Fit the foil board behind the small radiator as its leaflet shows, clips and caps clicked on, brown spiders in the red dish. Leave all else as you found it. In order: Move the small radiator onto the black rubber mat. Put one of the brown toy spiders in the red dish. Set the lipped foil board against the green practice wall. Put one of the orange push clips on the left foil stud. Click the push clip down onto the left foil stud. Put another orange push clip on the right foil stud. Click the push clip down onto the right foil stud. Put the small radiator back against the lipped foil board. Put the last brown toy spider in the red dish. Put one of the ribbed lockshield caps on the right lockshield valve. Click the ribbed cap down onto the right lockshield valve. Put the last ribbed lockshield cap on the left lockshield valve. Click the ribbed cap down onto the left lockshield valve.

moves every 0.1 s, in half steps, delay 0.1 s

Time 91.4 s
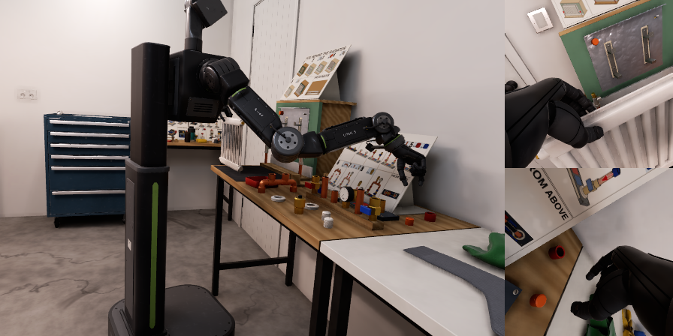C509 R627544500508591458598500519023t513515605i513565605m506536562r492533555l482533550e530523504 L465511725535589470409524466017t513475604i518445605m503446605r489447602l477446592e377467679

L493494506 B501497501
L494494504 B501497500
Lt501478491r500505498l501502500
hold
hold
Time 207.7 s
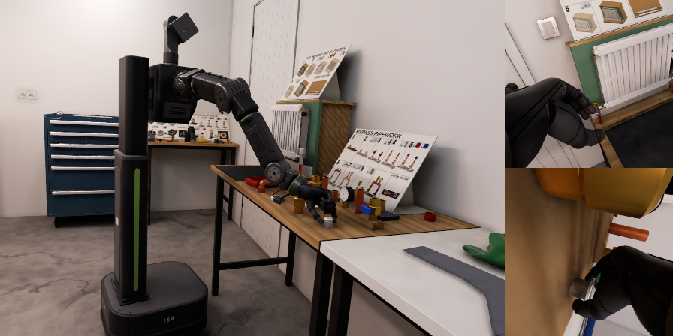C509 R560571477529557423593500536017t513519604i513560605m506536562r492533555l482533550e485487525 L462500730536584460409524467024t513479605i518443605m503443605r489443602l477441591e350476745

Rt500504500i500496500
Rt500504500i500496500
Rt500504500i500496500
Rt500503499i500497499
Rt500510497i501490497m500500498r500501498l500500499
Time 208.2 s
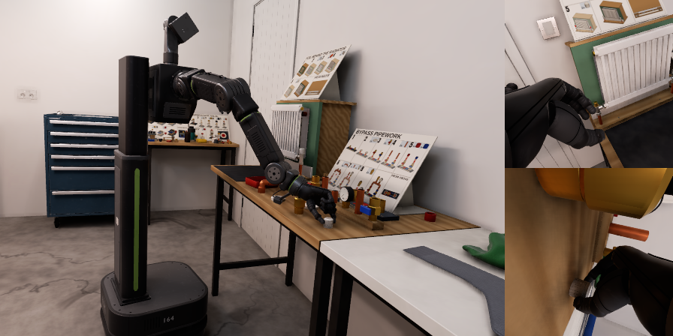C509 R560571477529557423593500536012t513522605i513556605m506536562r492533555l482533550e485487525 L462500730536584460409524467024t513479605i518443605m503443605r489443602l477441591e350476745

Rt501516495i502484495m500500497r500500497l501500498
Rt501517495i502484495
Rt502517495i503484495m500500497r500500498l501500498
Rr500500498l500500498
Rm500500497r500500498l500500498
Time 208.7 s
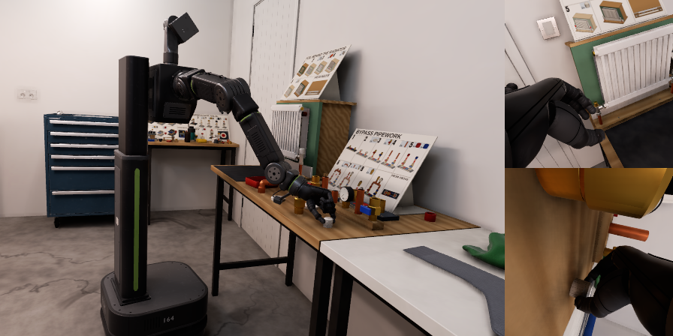C509 R560571477529557423593500536010t512523604i514555605m506536558r492534552l483533547e485487525 L462500730536584460409524467024t513479605i518443605m503443605r489443602l477441591e350476745

Rr500500498l500500498
hold
Rm500500498r500501498l500501498
hold
hold
Rt503517495m500501498r499501499l500501499
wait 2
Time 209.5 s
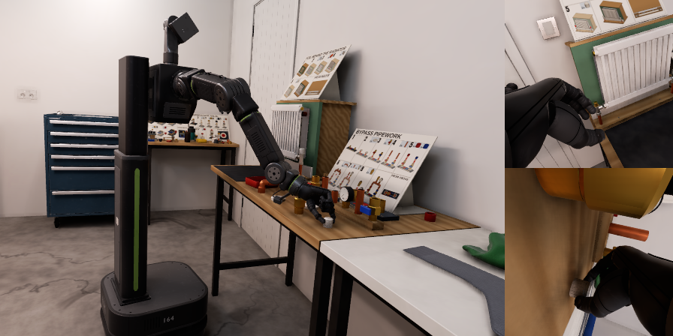C509 R560571477529557423593500536010t513523604i514555605m506537553r492535548l482534543e485487525 L462500730536584460409524467024t513479605i518443605m503443605r489443602l477441591e350476745

R498466499 L494514508
R497436503499498502500r500501499e468448473 L491528516e496494498
R492414523501492503500 L488540523e491492496
R484414552503486503500 L487544525e491492496
R476428585505474504500 L487544525e495494498
